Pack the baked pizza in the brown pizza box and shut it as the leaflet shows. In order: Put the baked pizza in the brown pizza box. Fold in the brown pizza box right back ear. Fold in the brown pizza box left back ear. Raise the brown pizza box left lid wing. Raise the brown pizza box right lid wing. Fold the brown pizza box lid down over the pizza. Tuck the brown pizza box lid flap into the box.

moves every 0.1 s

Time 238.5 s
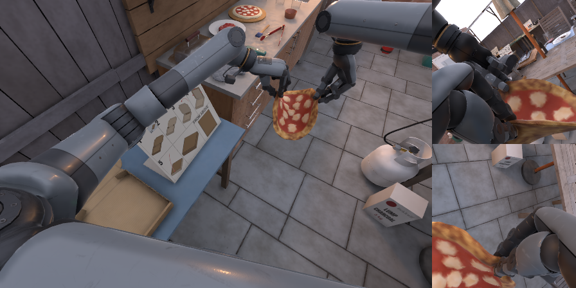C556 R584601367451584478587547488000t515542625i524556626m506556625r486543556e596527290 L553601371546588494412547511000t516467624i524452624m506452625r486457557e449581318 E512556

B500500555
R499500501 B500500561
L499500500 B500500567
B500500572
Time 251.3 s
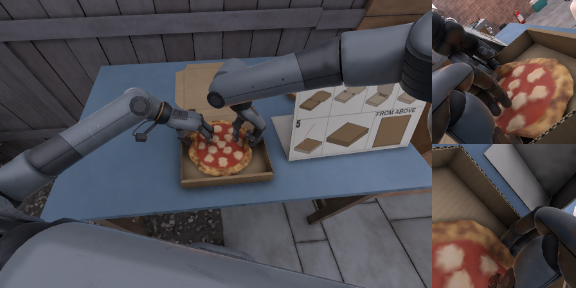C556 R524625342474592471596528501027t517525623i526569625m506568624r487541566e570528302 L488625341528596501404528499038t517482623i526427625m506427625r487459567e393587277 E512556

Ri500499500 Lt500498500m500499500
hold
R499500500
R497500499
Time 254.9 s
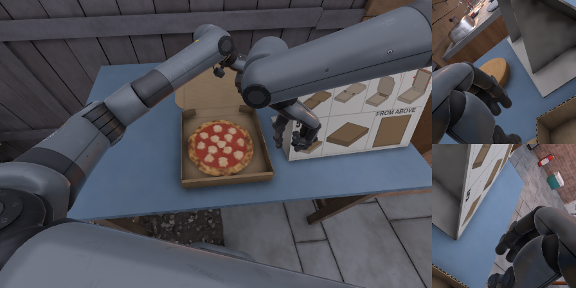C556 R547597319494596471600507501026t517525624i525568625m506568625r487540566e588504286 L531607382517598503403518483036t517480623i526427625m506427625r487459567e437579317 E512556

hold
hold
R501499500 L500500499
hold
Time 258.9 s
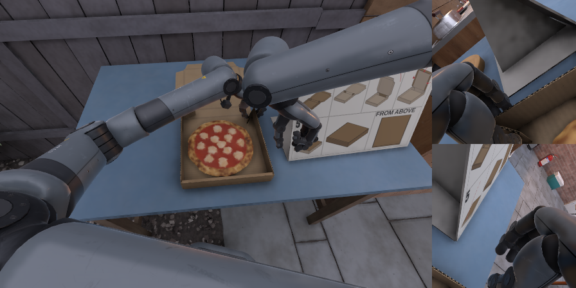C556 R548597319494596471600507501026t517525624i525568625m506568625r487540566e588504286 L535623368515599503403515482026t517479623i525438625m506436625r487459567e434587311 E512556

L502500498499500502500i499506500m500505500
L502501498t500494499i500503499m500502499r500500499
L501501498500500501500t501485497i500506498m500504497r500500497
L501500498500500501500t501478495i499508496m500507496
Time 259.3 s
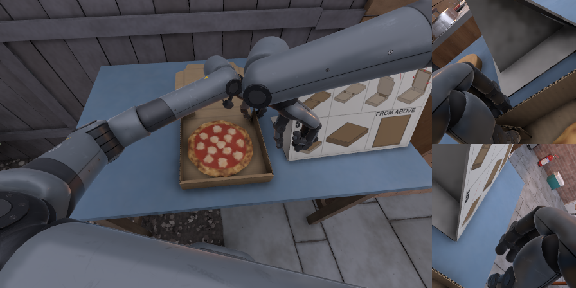C556 R548597319493596471600507501026t517525624i525568625m506568625r487540566e588504286 L536623368512599502403513482014t517472622i524442624m506440623r487459565e435587312 E512556

L501500498500500501500t501486497i500506497m500506497r500500497
L501500498500500501500i500506497m500505498r500500497
L501500498500500501500t500495499i500506498m500505498r500500497
L501499498500500501500t501491498i499509498m500508498r500500497
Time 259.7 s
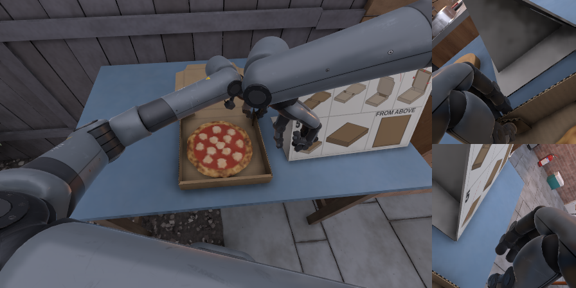C556 R548597319494596471600507501026t517525624i525568625m506568625r487540566e588504286 L536623367511599502402511482004t517466621i524446623m506444622r487459562e435587312 E512556

Lt501490497i499509498r500500497
L500500500t501488496i499510497m500508497
Lt501485496i499511497m500509497r500499497
Lt501487496i499509497m500508497
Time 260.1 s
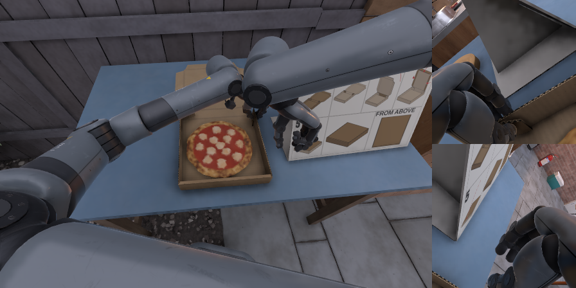C556 R548597319494596471600507501026t517525624i525568625m506568625r487540566e588504286 L536623367511599502402511482003t517466622i524448624m506446623r487459558e435587312 E512556

Lt501494499i500503499m500503499r500500499
Lt500500499i500499499m500499499r500501502
Lt500501499i500498499m500498499
Lt500502499i500498499m500498499
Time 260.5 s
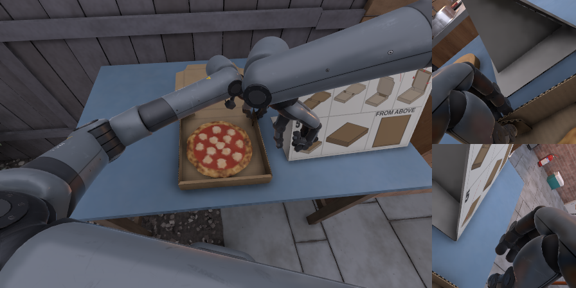C556 R548597319494596471600507501026t517525624i525568625m506568625r487540566e588504286 L536623367511599502402511482006t517467622i524446623m506444623r487459560e435587312 E512556

Lt500502500i500498500m500498500
Lt500505500i500495500m500495500
Lt500513501i501484501m500486501r500500503
Lt501522502i501484501m500482502r500500505
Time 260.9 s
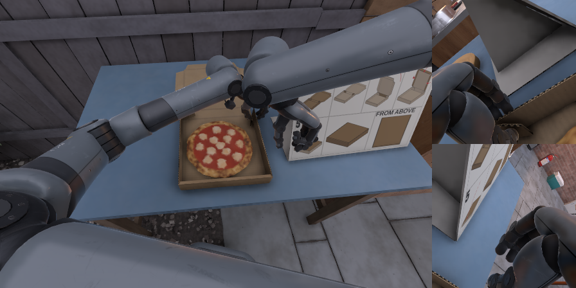C556 R548597319494596471600507501026t517525624i525568625m506568625r487540566e588504286 L536623367511599502402511482024t516476622i525436624m506435623r487460561e435587312 E512556

Lt501529501i502478501m500481502r500500505
Lt501523500i502479501m500480501r500500504
Lt500517500i502478500m500480500
Lt500513500i502482500m500480500
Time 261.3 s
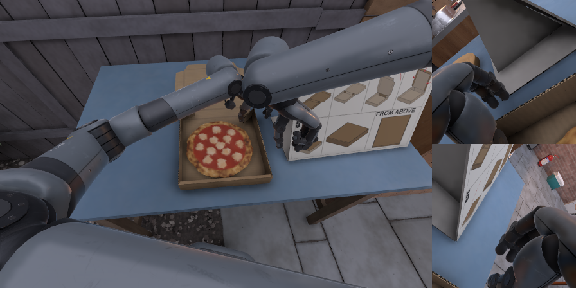C556 R548597319494596471600507501026t517525624i525568625m506568625r487540566e588504286 L536623367511599502402511482077t517504623i527410625m506410625r487460566e435587312 E512556

Lt500511499i501485500m500481500
Li501489500m500486500
hold
Li500496499
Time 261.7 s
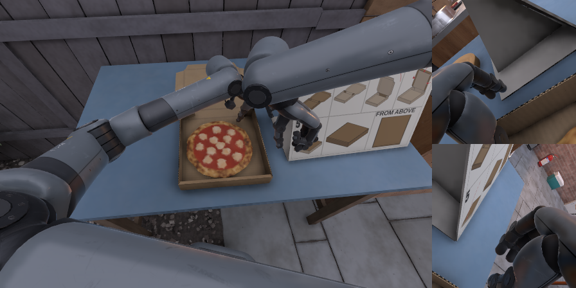C556 R548597319494596471600507501026t517525624i525568625m506568625r487540566e588504286 L536623367511599502402511482096t517512622i529398625m506394625r487460566e435587312 E512556

hold
hold
hold
L500499500
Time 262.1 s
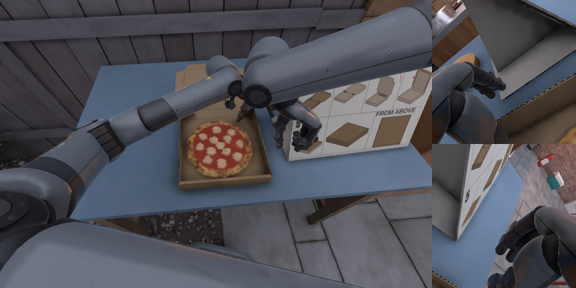C556 R548597319494596471600507501026t517525624i525568625m506568625r487540566e588504286 L536623367511599502402511482096t517513622i529394624m506393625r487460566e435587312 E512556

L499489500500500499500
L496476502501500497500
L492472503501500496500
L487474502500500496500
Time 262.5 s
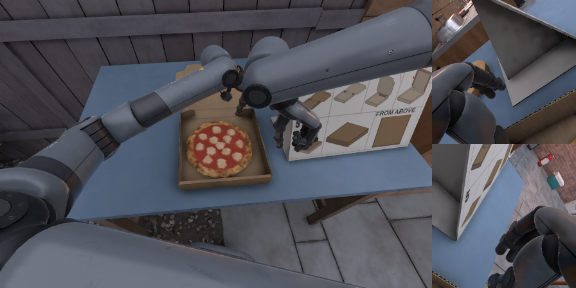C556 R548597319493596471600507501026t517525624i525568625m506568625r487540566e588504286 L534614368515599503403515482096t517513622i529394624m506393625r487460566e433585313 E512556

L477481502500500497500
L466489502500500498500
L457496502
L452499502500500499500
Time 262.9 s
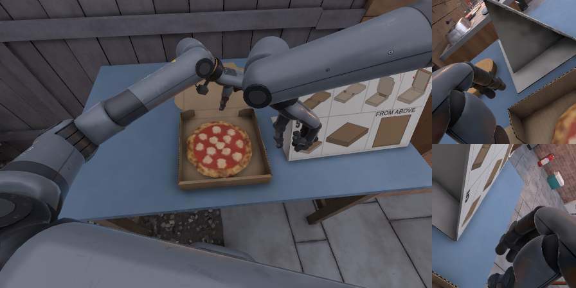C556 R548597319493596471600507501026t517525624i525568625m506568625r487540566e588504286 L518609369518598504403518482096t517513622i529394624m506393625r487460566e421584309 E512556

L450500502
L449500502
L449501502499500500500
L449501502
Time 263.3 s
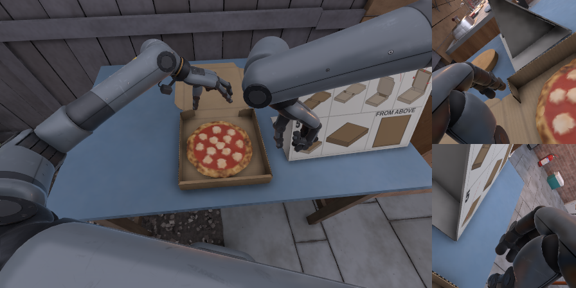C556 R548597319493596471600507501026t517525624i525568625m506568625r487540566e588504286 L495609369519598504404519482096t517513622i529394624m506393625r487460566e407582301 E512556

L450501502
L450500502500499499500
L449500502
L449501502
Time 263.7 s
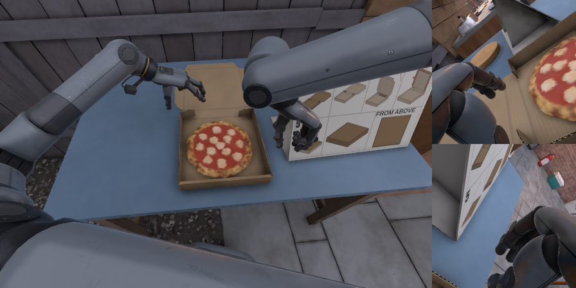C556 R548597319493596471600507501026t517525624i525568625m506568625r487540566e588504286 L473609370520598504404520481096t517513622i529394624m506393625r487460566e397579291 E512556

L449501502
L449501502
L450501502499500500500
L450500502e489491489
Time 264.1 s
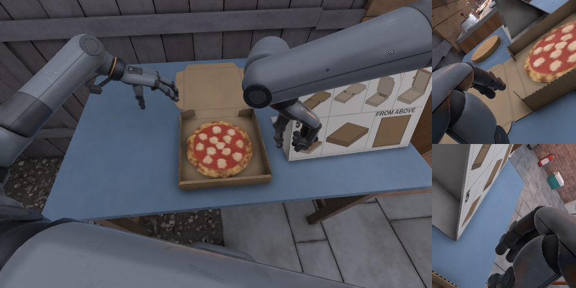C556 R548597319493596471600507501026t517525624i525568625m506568625r487540566e588504286 L451610371520598504404521481096t517513622i529394624m506393625r487460566e391576285 E512556

Re497497499 L449500502500499500500e490490490
L451500501
L467500501
L488501500
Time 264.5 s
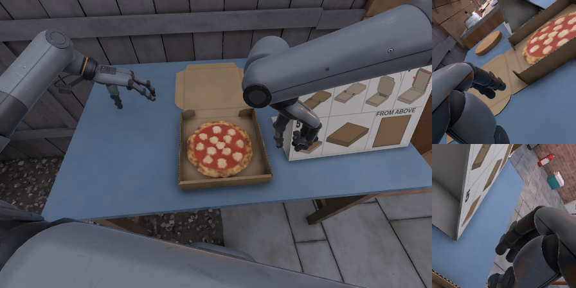C556 R548597319494596471600507501026t517525624i525568625m506568625r487540566e588503286 L434609371521598505404521480096t517513622i529394624m506393625r487460566e388573281 E512556

hold
hold
L501499500500500500500
hold
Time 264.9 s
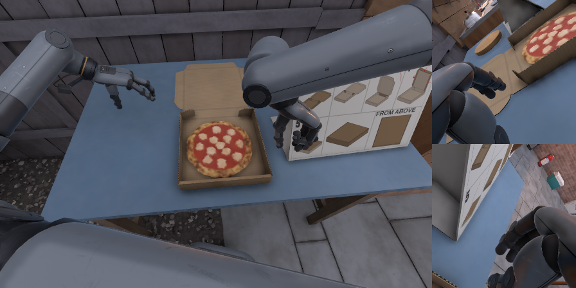C556 R548597319493596471600507501026t517525624i525568625m506568625r487540566e587503286 L433609371520598504404521480096t517513622i529394624m506393625r487460566e387573281 E512556

hold
R499501501500498501500
R496502502499496502500
R491503503498493504500
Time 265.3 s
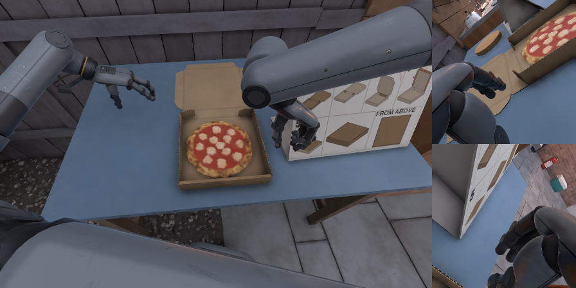C556 R546597320493595470599509506026t517525624i525568625m506568625r487540566e587503286 L434609371520598504404521480096t517513622i529394624m506393625r487460566e387573281 E512556

R487504505496490506500
R483505507496487507500
R479506509495483509500
R476507509494480510500
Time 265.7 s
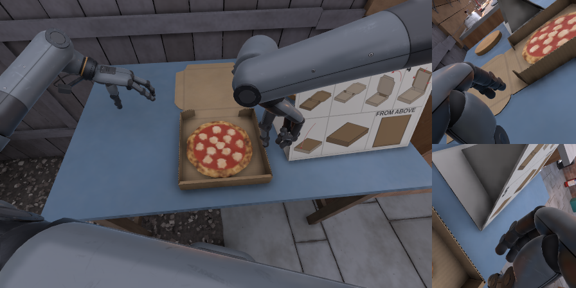C556 R538600323490591461594522527026t517525624i525568625m506568625r487540566e586506289 L434609371520598504404521480096t517513622i529394624m506393625r487460566e387573281 E512556

R473507510494477512500
R470506510495474513500
R467506510495471514500e498519510
R464506511495468514500e497522511
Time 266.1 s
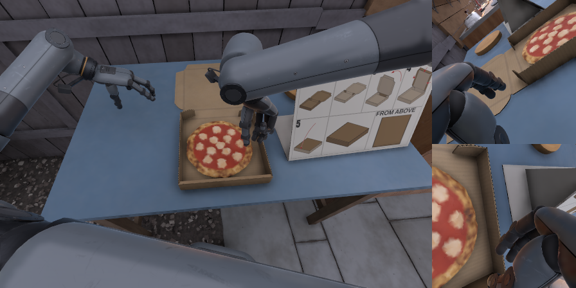C556 R524602327492586449569542559026t517525624i525568625m506568625r487540566e584513293 L434609371520598504404521480096t517513622i529394624m506393625r487460566e387573281 E512556

R463506511496466515500e496522511
R462504511497465515500e496522510
R462502512499463515500e495524510
R462501512500462516500e495526509
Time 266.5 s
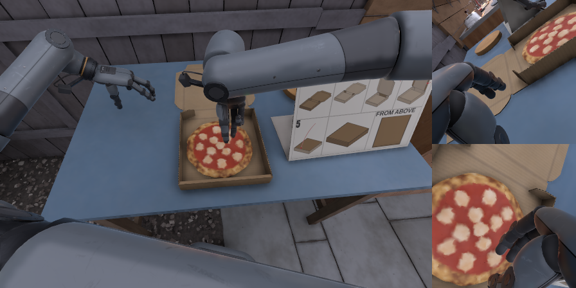C556 R508604332504583444518554582026t517525624i525568625m506568625r487540566e581523298 L434609371520598504404521480096t517513622i529394624m506393625r487460566e387573281 E512556

R463500513502461516500e495527508
R464499514505461515500e495529507
R466498516507462514500e494529506
R468497517509463514500e493529505
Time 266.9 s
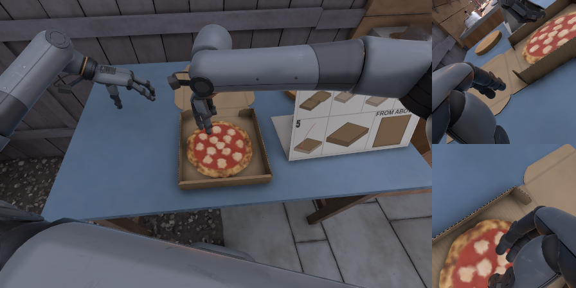C556 R493603339516589457457546578026t517525624i525568625m506568625r487540566e578535301 L434609371520598504404521480096t517513622i529394624m506393625r487460566e387573281 E512556

R471496519512465513500e496529503
R474496520514466512500e495529502 Le500499500
R477495522515468511500e493529501
R479495523517471510500e493528500
